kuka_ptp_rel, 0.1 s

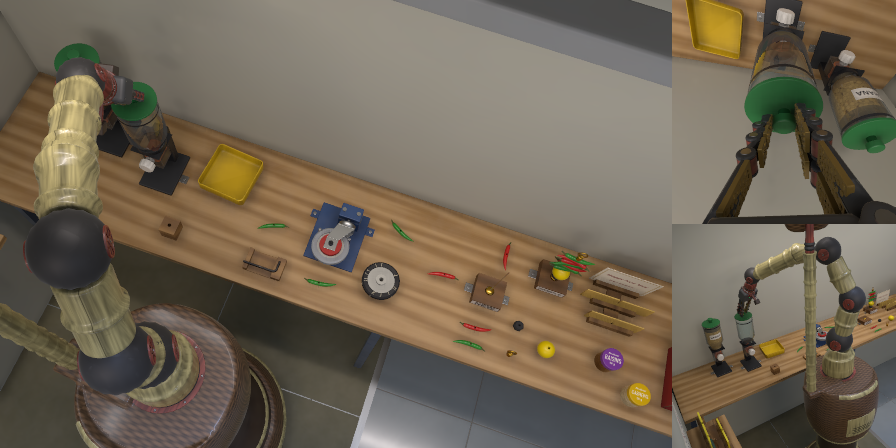R joints -38 -12 31 98 -15 36 29, 520 324 395, 45 15 -88, -32 95 0, 28. Torso joints 266. Base. Camera -45 -354 1604, 37 10 -92, 41 -91 6

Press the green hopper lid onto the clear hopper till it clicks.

PTP_REL {A1 0.00, A2 0.08, A3 0.29, A4 0.16, A5 -0.18, A6 -0.51, A7 0.22}
GRIP(17.9)
